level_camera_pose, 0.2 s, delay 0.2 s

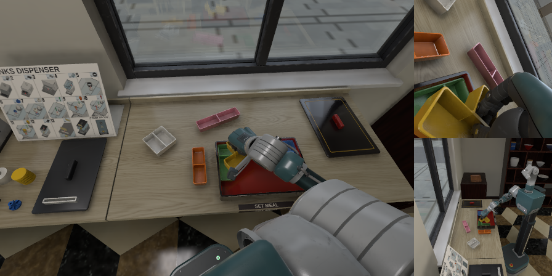R 116 599 353, 20 96 21, -58 -6 82, 0, tips 15 38 124, 23 52 125, 7 53 125, -10 43 56, -22 42 51. Base. Head -29 56. Camera 701, 0 83 56, 100 0 0
R529650338520596521442494582000t500500500i500500500m500500500r500500500l500500500 B500500500 E500500

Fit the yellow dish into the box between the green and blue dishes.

R537650341526596513470496595000t501516494i498492497m499492496
